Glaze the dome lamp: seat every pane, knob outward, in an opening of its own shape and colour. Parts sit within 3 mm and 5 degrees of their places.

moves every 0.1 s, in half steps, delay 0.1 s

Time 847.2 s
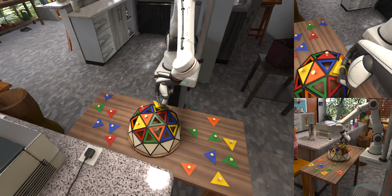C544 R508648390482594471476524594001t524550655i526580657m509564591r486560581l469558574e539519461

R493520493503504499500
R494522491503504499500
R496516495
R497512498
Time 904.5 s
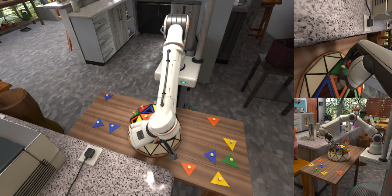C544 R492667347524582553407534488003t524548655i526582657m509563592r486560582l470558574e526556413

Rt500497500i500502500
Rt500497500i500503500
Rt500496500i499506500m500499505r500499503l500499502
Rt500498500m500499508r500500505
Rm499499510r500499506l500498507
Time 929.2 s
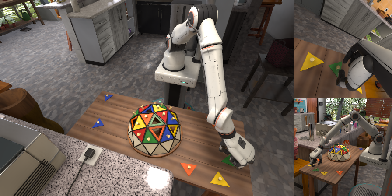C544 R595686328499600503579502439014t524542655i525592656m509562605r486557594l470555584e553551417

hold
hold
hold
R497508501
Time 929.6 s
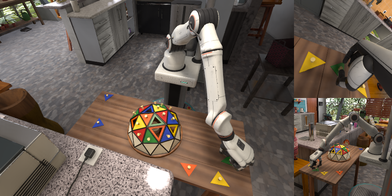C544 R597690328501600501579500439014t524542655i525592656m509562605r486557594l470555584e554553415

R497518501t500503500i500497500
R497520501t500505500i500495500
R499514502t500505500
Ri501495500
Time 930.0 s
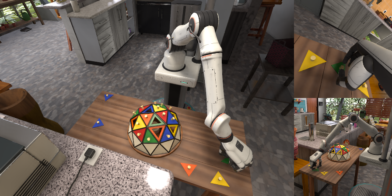C544 R597694328501600501579499439010t524544655i525589657m509561605r486557594l470555584e554555414

Rt500502500i501495500
Rt500502500i501495500
Rt500503500i500495500
Rt500503500i500495500
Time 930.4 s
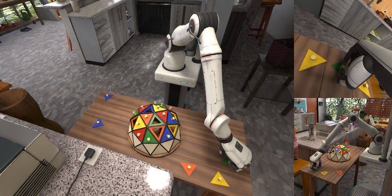C544 R597695328501600501579499439003t524548655i526584657m509561605r486557594l470555584e554555414

Rt500504500i500495500
Rt500501499i500498499r500500499
Rt501502498i501497497m500500496r500500496l501501497
R498498503m500500495l501501496
R498490503t501505498i501495498r500500496
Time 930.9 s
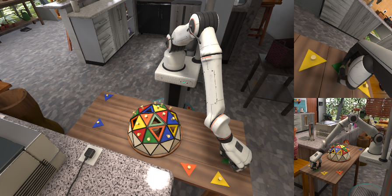C544 R597695328501600500579499439001t524549655i526581657m509562604r486557593l470556583e554555414

R496476502t500505499m500500495r500500496l501501497
R491458503r500500496l500501497
R481444507503498499500m500500496r500501496l500501497
R461430513504494501500m500500496r500501496l500501497
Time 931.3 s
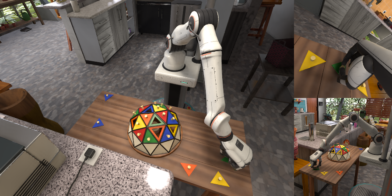C544 R596690328501600500579499439000t524550655i526580657m509562597r486557587l470557578e553552416

R439426520506492502500
R424430524509488501500m500501497r499501497l500501497
R419438526512484500500
R413444527512482500500m500501498r499502498
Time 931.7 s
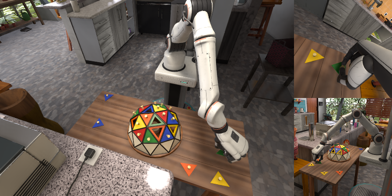C544 R584675332501600503583501444000t524550655i526580657m509562593r486558583l470558575e547543422

R410446527512480500500
R408448528514482500500
R405450528514482500500
R406456530514482500500
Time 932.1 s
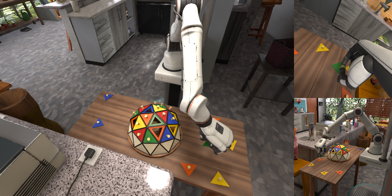C544 R565663338500599510590504456000t524550655i526580657m509563591r485559582l469559574e538540426

R406456530514482500500
R405458531514482500500
R403460532514482500500
R403464532514482500500
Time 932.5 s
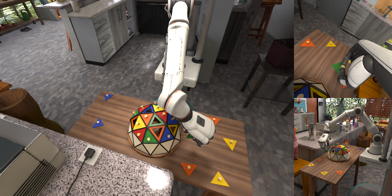C544 R545654345500598518595506469000t524550655i526580657m509563591r485559582l469559574e530539427

R403468532516482498500
R402470533516482498500
R400474535516482498500
R403482539513484499500
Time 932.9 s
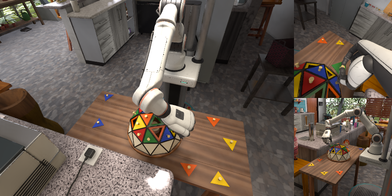C544 R524647352499597526598506482000t524550655i526580657m509563591r485559582l469559574e521542426

R407494540510488499500
R428512537509492501500
R453526529507496500500
R478520519
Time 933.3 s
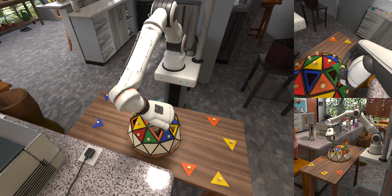C544 R507645359498595531599505491000t524550655i526580657m509563591r485559582l469559574e514546425

R493506507502498501500
hold
hold
hold
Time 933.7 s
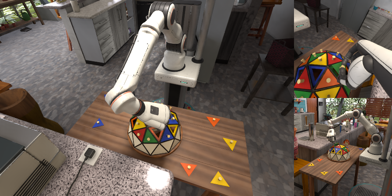C544 R503648362497594533600505492000t524550655i526580657m509563591r485559582l469559574e512548425

hold
R501498503
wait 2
R501508506
R502518508500502500500
R501522510
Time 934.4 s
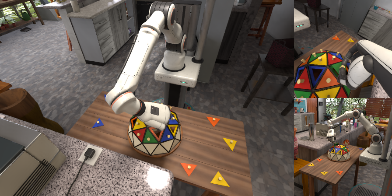C544 R503649362497594533600506493000t524550655i526580657m509563591r485559582l469559574e512548425

R499516509499502502500
R498512506
R499508504
R499508504
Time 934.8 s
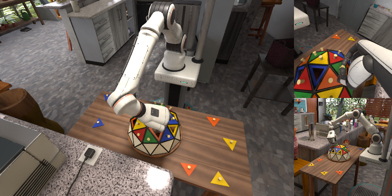C544 R503653364497594533599506491000t524550655i526580657m509563591r485559582l469559574e512548425

R498506506
R499502504
hold
hold
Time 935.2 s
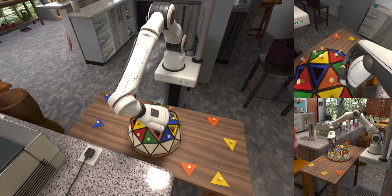C544 R503654364497594533599506491001t524549655i526581657m509563591r485559582l469559574e512548425

Rt500502499i500498499
Rt500501500i500499500
Rt500499500i500501500
Rt500498500i500502500
Rt500497500i500502500
Rt500497500i500503500
Rt500495500i499507500m500499505r500498503l500499502
Rt500497500m500500508r500498506l500500505
Rt500499500m500500509r500499505l500499505
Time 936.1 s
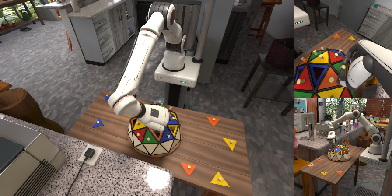C544 R503655364497594533599506491007t524545655i526586657m509563592r486559582l469558574e512548425

Rm500500508r500500503l500500505
Ri500500499m500499505r500500503
Rm500500503r500500503l500500502
R500492500t500498500i499502500m500500502r500500503l501500502
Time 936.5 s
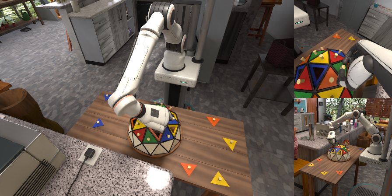C544 R503655364497594533599506491010t524544655i525590657m509562602r486558588l469558580e512548425

R502480497r500500503
R517466489i500501500r500500503l501499501
R535458483l500499501
R563466481r500500502l500499501
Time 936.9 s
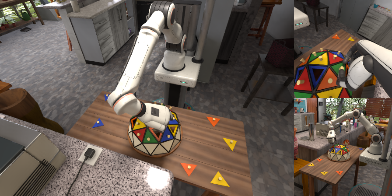C544 R504651363497594533599506491013t524542655i524591657m509562605r486557592l469558583e513547425

R585486484499500497500
R599506488l501499501
R604516491499498497500
R604522494l501499501
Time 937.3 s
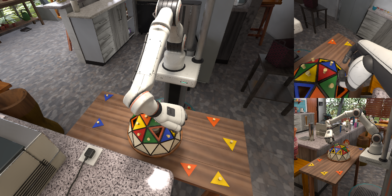C544 R521647359498594533599506491013t524542655i525591657m509562605r486557594l469556584e520544425

R603526496498500496500
R600530496496500495500
R600534496
R600536496498498496500
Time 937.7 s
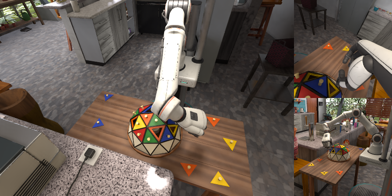C544 R544653357498594533600504493013t524542655i525591657m509562605r486557594l470555585e529544423

R598536497
R597538499
R597540499496500495500
R597544499496498495500
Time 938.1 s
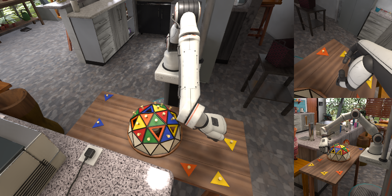C544 R566661356499594533600503494013t524542655i525591657m509562605r486557594l470555585e538547419

R595546498
R592548498496500495500
R589550499496500495500
R588554498
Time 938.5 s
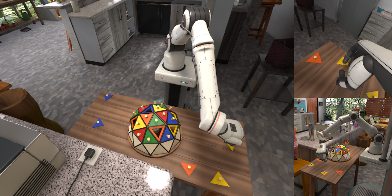C544 R585670355500594533600502495013t524542655i525591657m509562605r486557594l470555585e547553415

R582560499496500495500
R567560501
R545560501497500498500
R523544501
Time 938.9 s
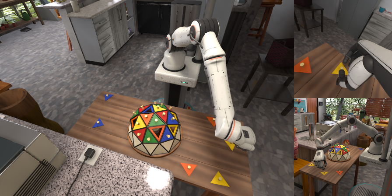C544 R605685354501595532600500496013t524542655i525591657m509562605r486557594l470555585e556562410

R506520502
hold
hold
hold
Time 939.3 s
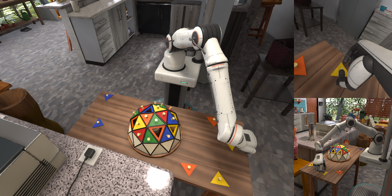C544 R608690354501595531600500496013t524542655i525591657m509562605r486557594l470555585e558566408

hold
hold
R497498501
hold
hold
